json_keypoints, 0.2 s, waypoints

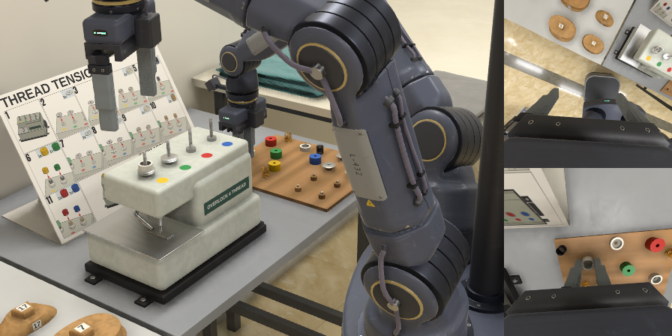R 497 -468 39, 1 -1 -100, -35 -94 0, 24. L 424 221 430, 0 0 -100, 0 -100 0, 110. Base. Camera -12 1118 808, 27 -86 -43, -96 -28 -3
{"right": {"points": [496.8, -466.9, 159.0, 505.0, -447.3, 38.9, 489.9, -488.2, 39.1]}, "left": {"points": [424.7, 221.2, 550.0, 424.5, 156.3, 429.9, 424.5, 286.3, 430.0]}, "base": [0.0, 0.0, 0.000]}

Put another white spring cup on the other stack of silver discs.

{"right": {"points": [497.3, -454.5, 197.3, 503.6, -439.5, 77.3, 492.0, -471.1, 77.4]}, "left": {"points": [424.4, 221.6, 550.0, 424.3, 156.5, 430.0, 424.3, 286.5, 430.0]}}
